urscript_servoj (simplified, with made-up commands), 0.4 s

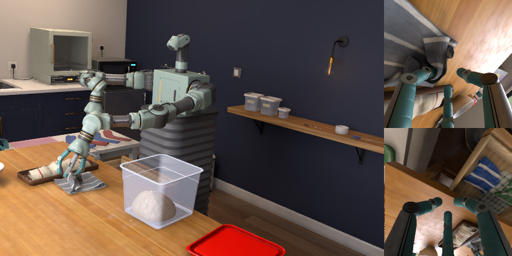R joints 87 46 -87 121 -135 107 132, 464 -195 1008, 17 1 -99, 1 100 1, 27, tips 0 -22 147, 19 11 146, -18 10 146. L joints 78 10 -71 35 75 -71 -76, 795 165 961, 53 0 -85, 46 84 28, 40, tips 0 28 146, 25 -14 147, -24 -14 147. Torso joints 423. Base. Camera 1530 1517 1579, -71 -66 -25, -70 71 9
right: servoj([1.5261, 0.7964, -1.5257, 2.1097, -2.3572, 1.8734, 2.2961])
right: rq_move(207)
right: set_thumb([0.000, -0.022, 0.147])
right: set_index([0.019, 0.011, 0.146])
right: set_middle([-0.018, 0.010, 0.146])
left: servoj([1.3536, 0.1721, -1.2375, 0.6164, 1.3040, -1.2368, -1.3203])
left: rq_move(182)
left: set_thumb([0.000, 0.028, 0.146])
left: set_index([0.025, -0.014, 0.147])
left: set_middle([-0.024, -0.014, 0.147])
set_torso([0.423])
set_base([0.000, 0.000, 0.0000])

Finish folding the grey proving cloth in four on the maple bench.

right: rq_move(208)
right: set_thumb([0.000, -0.021, 0.147])
left: servoj([1.3505, 0.2080, -1.2504, 0.7017, 1.2393, -1.1882, -1.2654])
left: rq_move(181)
set_base([0.000, 0.000, -0.0001])
